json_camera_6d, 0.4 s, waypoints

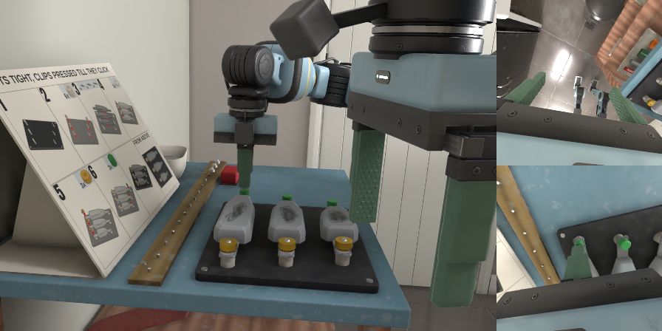R -7 27 823, -3 97 25, 100 5 -8, 0. L 102 49 299, -3 97 25, -16 -26 95, 110. Base. Camera 303, 3 -97 -25
{"right": {"position": [-0.007, 0.027, 0.823], "rotation": [0.089, -0.249, 0.965, 0.996, 0.053, -0.078], "gripper": 0.000}, "left": {"position": [0.102, 0.049, 0.299], "rotation": [-0.987, 0.010, -0.159, -0.156, -0.257, 0.954], "gripper": 0.110}, "base": [0.000, 0.000, 0.000]}

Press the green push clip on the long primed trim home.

{"right": {"position": [-0.007, 0.041, 0.826], "rotation": [0.088, -0.251, 0.964, 0.996, 0.053, -0.078], "gripper": 0.000}, "left": {"position": [0.102, 0.049, 0.300], "rotation": [-0.987, 0.010, -0.159, -0.156, -0.256, 0.954], "gripper": 0.110}, "base": [0.000, 0.000, 0.000]}
